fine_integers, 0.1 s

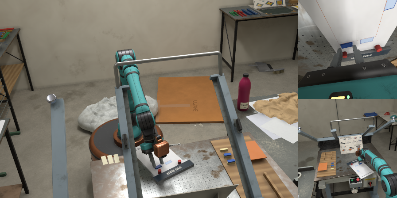R 811 -377 29, 40 -7 -91, 17 99 0, 33. Base. Camera 1736 -1172 1090, -67 55 -49, 66 75 -6
81129,-37652,2867,2304,27112,-454,3334,0,0,0

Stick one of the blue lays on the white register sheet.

81121,-37631,2873,2304,27071,-451,1161,-3,-4,0
